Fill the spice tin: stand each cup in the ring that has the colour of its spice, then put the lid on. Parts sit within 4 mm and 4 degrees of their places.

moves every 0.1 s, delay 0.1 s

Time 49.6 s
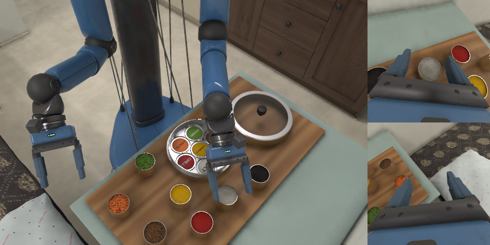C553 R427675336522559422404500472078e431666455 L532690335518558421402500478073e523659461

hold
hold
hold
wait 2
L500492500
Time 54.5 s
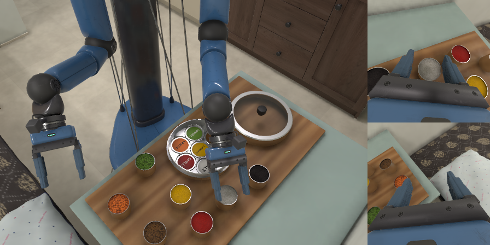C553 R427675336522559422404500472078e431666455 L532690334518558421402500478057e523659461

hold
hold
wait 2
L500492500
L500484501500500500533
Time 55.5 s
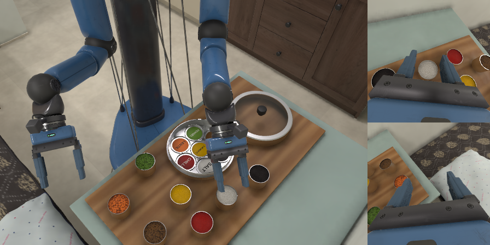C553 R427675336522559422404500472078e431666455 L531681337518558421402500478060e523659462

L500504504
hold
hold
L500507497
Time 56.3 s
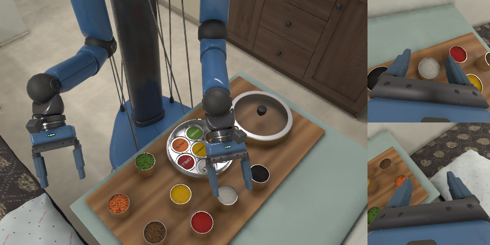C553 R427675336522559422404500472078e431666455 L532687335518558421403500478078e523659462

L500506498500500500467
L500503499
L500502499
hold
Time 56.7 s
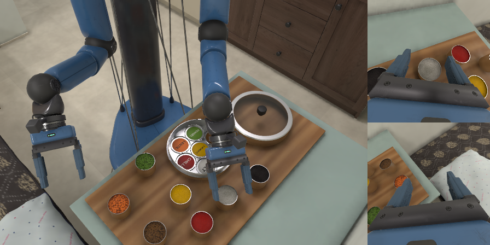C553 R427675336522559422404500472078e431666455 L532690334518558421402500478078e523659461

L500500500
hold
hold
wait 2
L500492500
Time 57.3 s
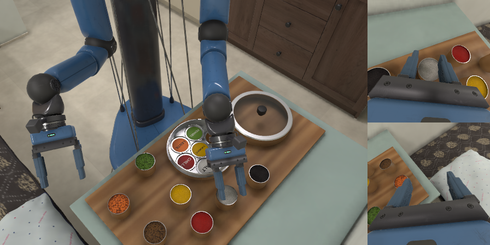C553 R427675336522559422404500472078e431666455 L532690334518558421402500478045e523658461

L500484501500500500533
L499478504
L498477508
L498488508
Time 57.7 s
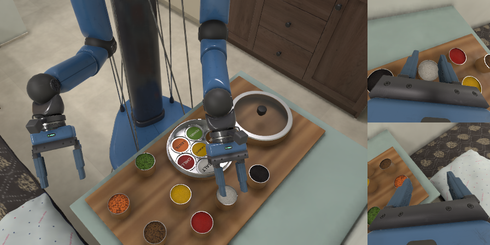C553 R427675336522559422404500472078e431666455 L532684335518558421403500478045e523659461

L499501507
L500504504
hold
hold
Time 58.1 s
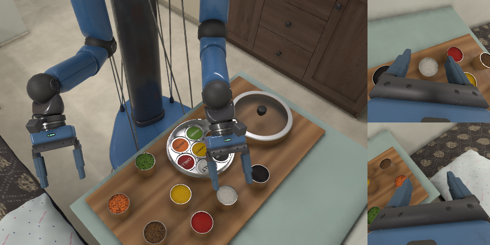C553 R427675336522559422404500472078e431666455 L531682338518558421402500478078e523660464

L500500500
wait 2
L500506497
L501513494
L501515494
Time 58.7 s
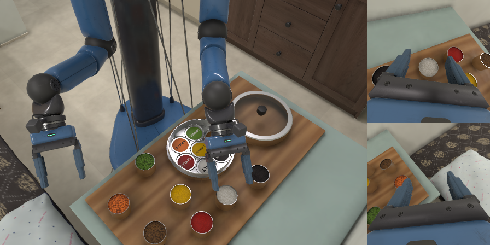C553 R427675336522559422404500472078e431666455 L531683337518558421402500478078e523660463

L501513494
L501509496
L501506498500500500467
L500503499
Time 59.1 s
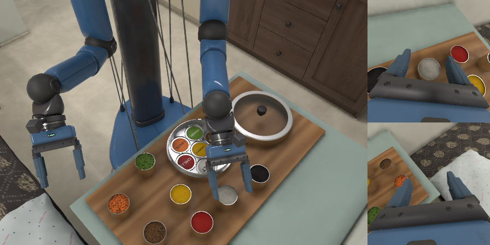C553 R427675336522559422404500472078e431666455 L532689335518558421403500478078e523659461

L500502499
hold
hold
hold
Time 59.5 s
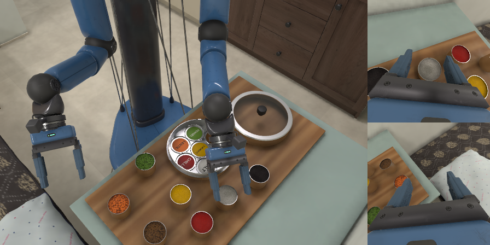C553 R427675336522559422404500472078e431666455 L532690334518558421402500478064e523659461

hold
hold
hold
L500492500
L500484501500500500533
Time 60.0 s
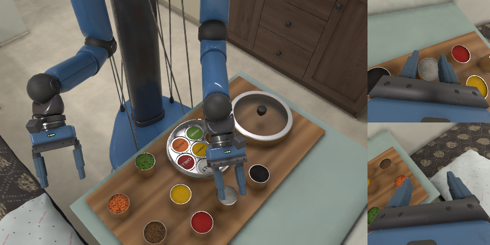C553 R427675336522559422404500472078e431666455 L532690334518558421402500478045e523659461

L499478504
L498478508
L498488508
L499501507
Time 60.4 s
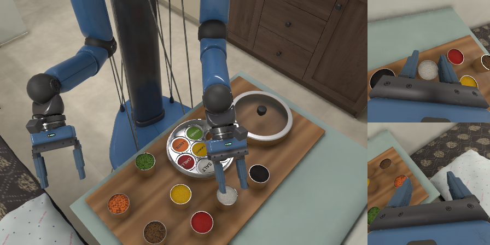C553 R427675336522559422404500472078e431666455 L531682336518558421402500478045e523659462

hold
hold
L500500500
hold
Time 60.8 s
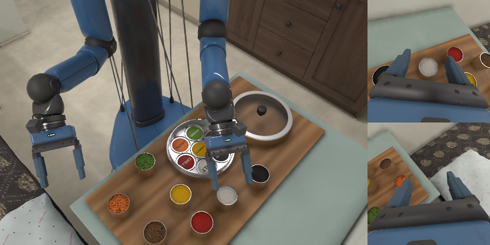C553 R427675336522559422404500472078e431666455 L531682338518558421402500478078e523660464

hold
hold
L501506497
L502513494
L502515494
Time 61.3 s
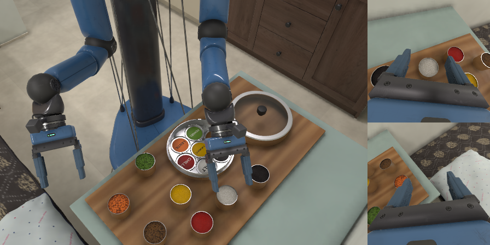C553 R427675336522559422404500472078e431666455 L531684337518558421402500478078e523660463

L501513494
L500509496
L500506498500500500467
L500503499
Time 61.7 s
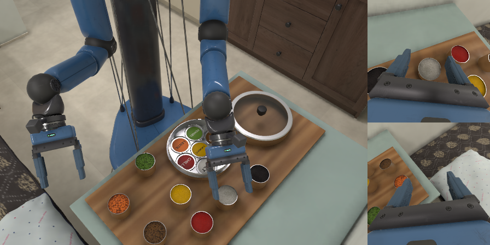C553 R427675336522559422404500472078e431666455 L532689335518558421403500478078e523659461

L500502499
hold
hold
hold
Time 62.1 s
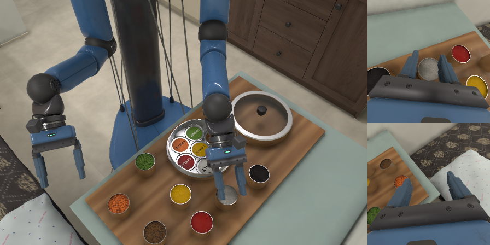C553 R427675336522559422404500472078e431666455 L532690334518558421403500478045e523659461

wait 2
L500492500
L500484501500500500533
L499478504
L499478508
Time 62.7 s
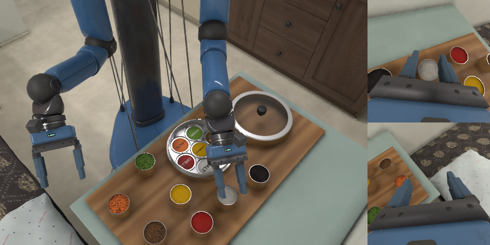C553 R427675336522559422404500472078e431666455 L532687334518558421403500478045e523659461

L499488508
L499501507
L499504503
hold
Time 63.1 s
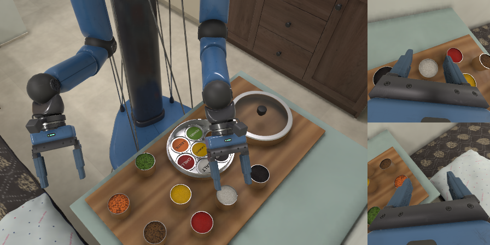C553 R427675336522559422404500472078e431666455 L531682338518558421402500478076e523660463

L500500500
hold
hold
hold
L501506497
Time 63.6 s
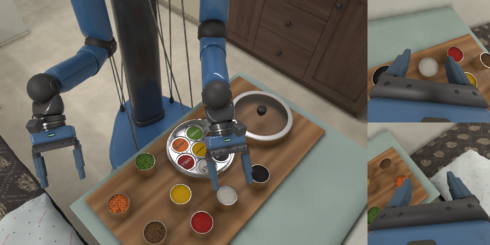C553 R427675336522559422404500472078e431666455 L531682338518558421402500478078e523660464

L501513494
L501515494
L501513494
L501509496
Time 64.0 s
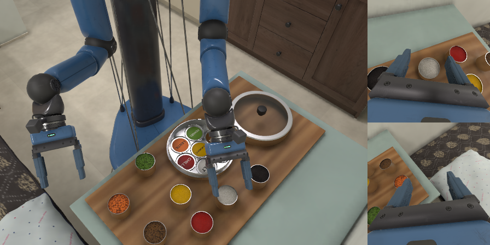C553 R427675336522559422404500472078e431666455 L531688336518558421403500478078e523659462

L500506498500500500467
L500503499
L500502499
hold
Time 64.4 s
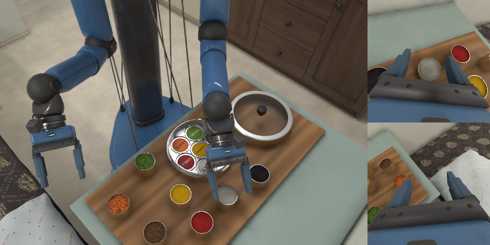C553 R427675336522559422404500472078e431666455 L532690334518558421403500478078e523659461

hold
hold
hold
hold
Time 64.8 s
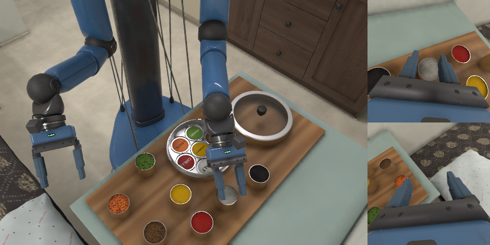C553 R427675336522559422404500472078e431666455 L532690334518558421403500478045e523659461

hold
L500492501
L500484501500500500533
L499478504
L498477507
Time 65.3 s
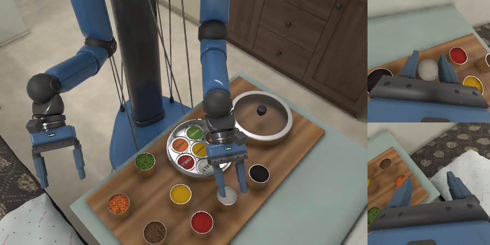C553 R427675336522559422404500472078e431666455 L532686335518558421403500478047e523659461

L498489508
L499501506
L500504503
L500501501
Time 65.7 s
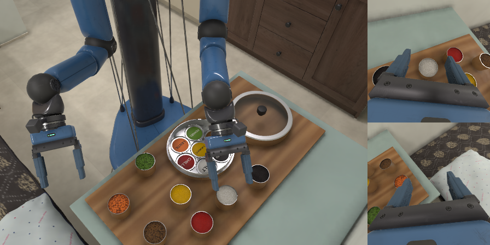C553 R427675336522559422404500472078e431666455 L531682338518558421402500478078e523660463

hold
hold
L501506497
L501513495
L501515494
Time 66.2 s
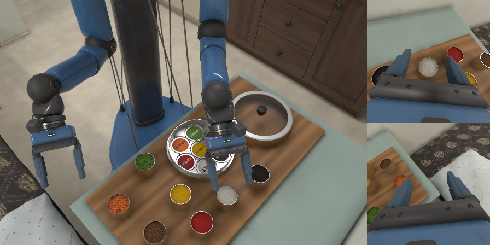C553 R427675336522559422404500472078e431666455 L531683337518558421402500478078e523659463

L501513494
L501509496
L501506498500500500467
L500504499
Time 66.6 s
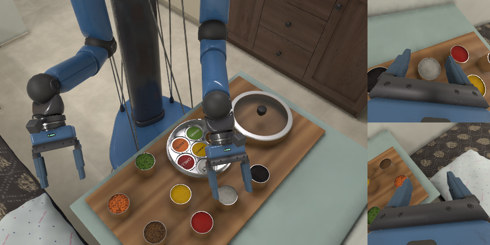C553 R427675336522559422404500472078e431666455 L532689335518558421403500478078e523659461

L500502499
hold
L500500500
hold
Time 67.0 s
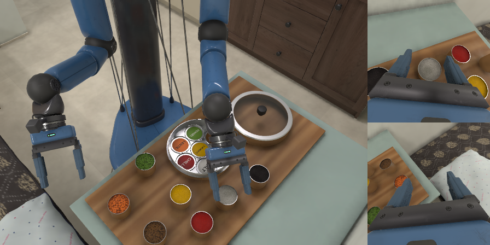C553 R427675336522559422404500472078e431666455 L532690334518558421403500478066e523659461

hold
hold
hold
L500492500
L500484501500500500533
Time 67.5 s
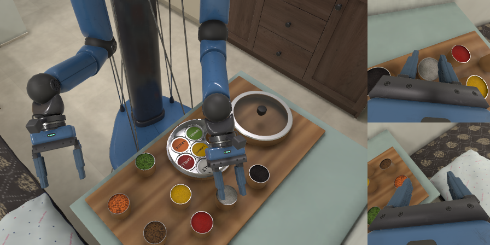C553 R427675336522559422404500472078e431666455 L532690334518558421403500478045e523659461

L499478504
L499478507
L499488508
L499501507
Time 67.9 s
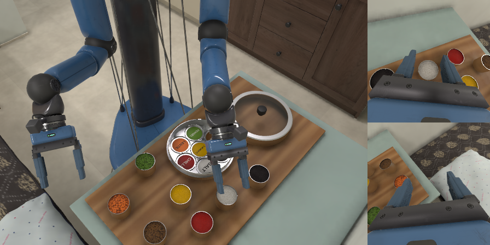C553 R427675336522559422404500472078e431666455 L531682336518558421402500478063e523659462

hold
hold
L500500500
hold
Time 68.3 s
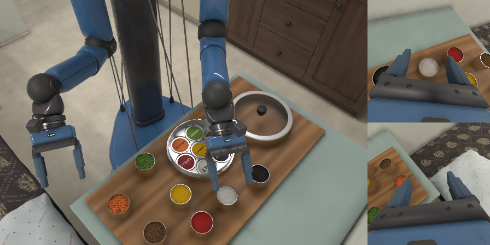C553 R427675336522559422404500472078e431666455 L531682338518558421403500478078e523660463

L500501500
L500506497
L501512495
L501514494
L501513494
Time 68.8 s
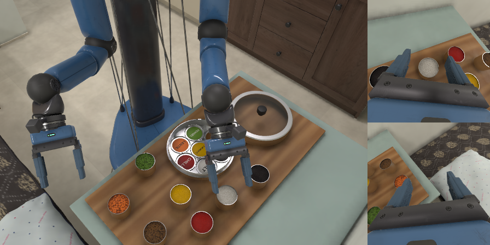C553 R427675336522559422404500472078e431666455 L531685337518558421403500478078e523659463

L501510496
L501506498500500500467
L500503499
L500502499
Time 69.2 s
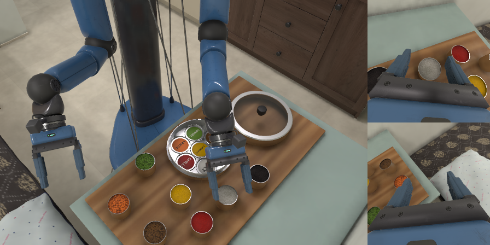C553 R427675336522559422404500472078e431666455 L532690335518558421403500478078e523659461

hold
L500500500
hold
hold
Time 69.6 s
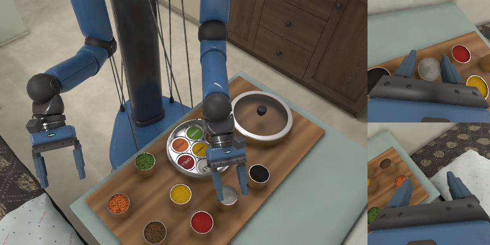C553 R427675336522559422404500472078e431666455 L532690334518558421403500478048e523658461

hold
hold
L500492501
L500484501500500500533
L499478504
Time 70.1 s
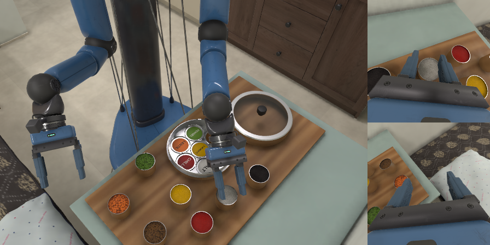C553 R427675336522559422404500472078e431666455 L532689334518558421403500478045e523659461

L498477507
L498489508
L499501506
L500504503
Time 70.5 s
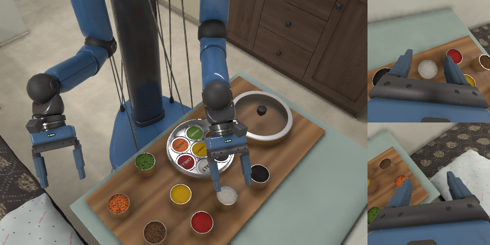C553 R427675336522559422404500472078e431666455 L531681337518558421402500478077e523659463

hold
hold
hold
L501506498
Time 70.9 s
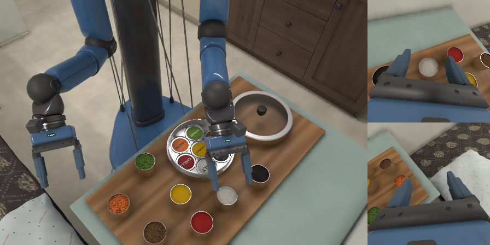C553 R427675336522559422404500472078e431666455 L531682338518558421403500478078e523660463

L501513495
L501515494
L501513494
L501509496
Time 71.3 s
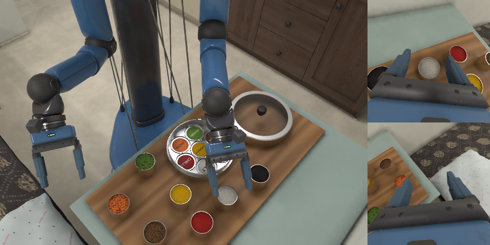C553 R427675336522559422404500472078e431666455 L531688336518558421403500478078e523659462

L501506498500500500467
L500503499
L500502499
hold
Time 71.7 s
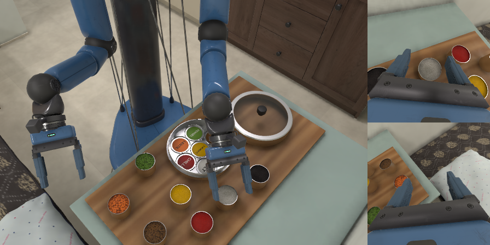C553 R427675336522559422404500472078e431666455 L532690334518558421403500478078e523659461

hold
hold
hold
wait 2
L500492501
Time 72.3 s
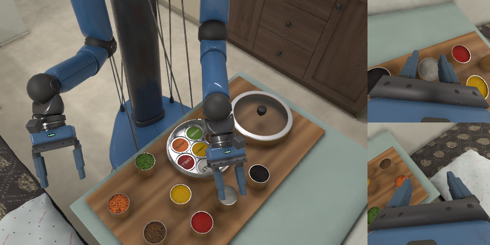C553 R427675336522559422404500472078e431666455 L532690334518558421403500478045e523659461

L500484501500500500533
L499478504
L498478507
L498489508
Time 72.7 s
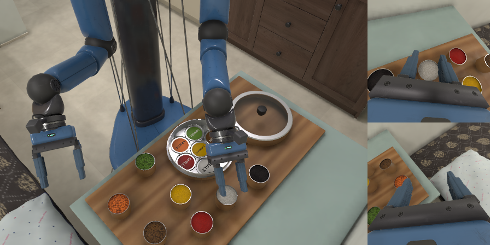C553 R427675336522559422404500472078e431666455 L532684335518558421403500478047e523659461

L499501506
L500504503
L500501501
hold
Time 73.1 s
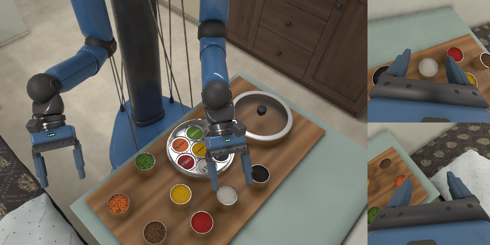C553 R427675336522559422404500472078e431666455 L531682338518558421403500478078e523660463

hold
L501506497
L501513495
L501515494
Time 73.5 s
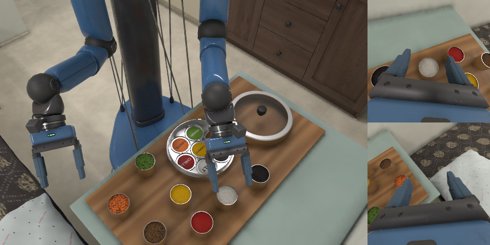C553 R427675336522559422404500472078e431666455 L531684337518558421403500478078e523659463

L501513494
L501509496
L501506498500500500467
L500503499
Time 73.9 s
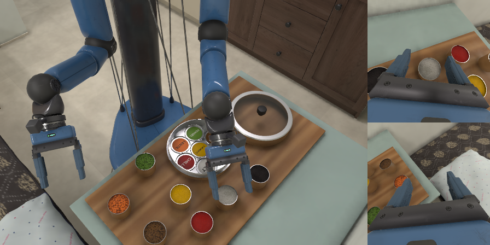C553 R427675336522559422404500472078e431666455 L532689335518558421403500478078e523659461

L500502499
hold
hold
hold
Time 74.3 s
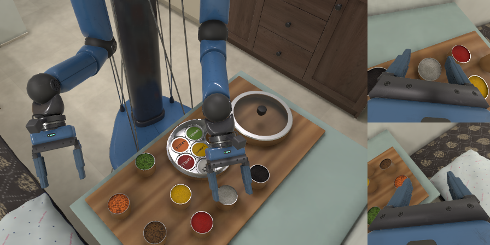C553 R427675336522559422404500472078e431666455 L532690334518558421403500478071e523659461

hold
hold
hold
L500492500
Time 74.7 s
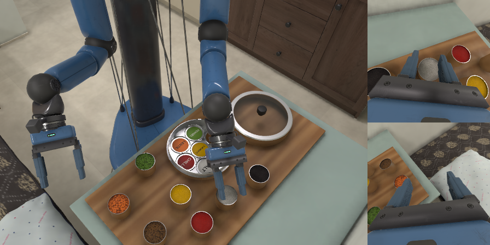C553 R427675336522559422404500472078e431666455 L532690334518558421403500478045e523659461

L500484501500500500533
L499478504
L498478508
L498489508
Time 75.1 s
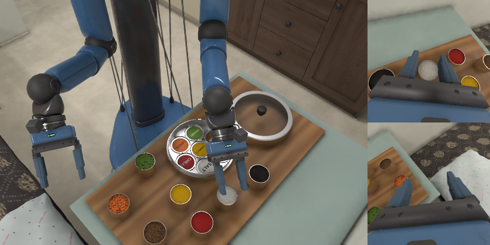C553 R427675336522559422404500472078e431666455 L531683336518558421403500478046e523659461

L499501506
L500504503
L500501501
hold
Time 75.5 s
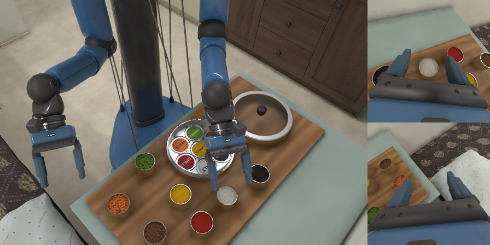C553 R427675336522559422404500472078e431666455 L531682338518558421403500478078e523660463

hold
L501506497
L501513495
L501515494
L501513494
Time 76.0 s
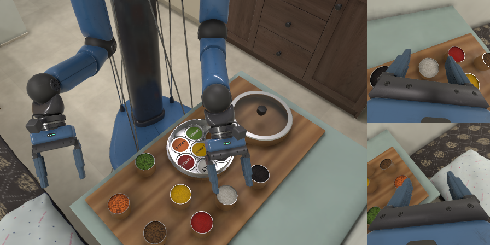C553 R427675336522559422404500472078e431666455 L531685337518558421403500478078e523659463

L501509496
L501506498500500500467
L500503499
L500502499
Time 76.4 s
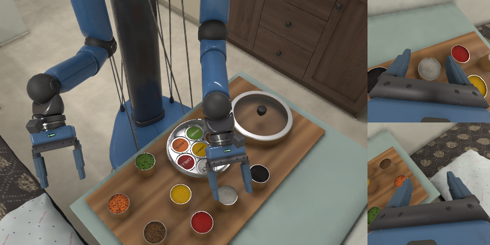C553 R427675336522559422404500472078e431666455 L532690335518558421403501478078e523659461

hold
hold
hold
hold
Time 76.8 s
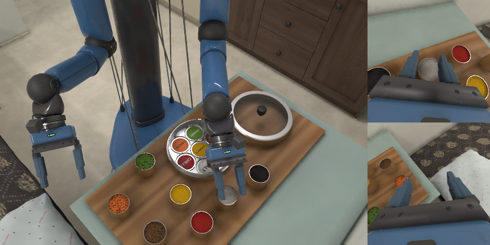C553 R427675336522559422404500472078e431666455 L532690334518558421403500478045e523659461

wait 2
L500492500
L500484501500500500533
L499478504
L498478508
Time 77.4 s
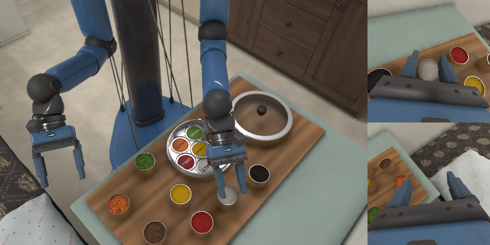C553 R427675336522559422404500472078e431666455 L532687334518558421403500478045e523659461

L498489508
L499501506
L500504503
hold
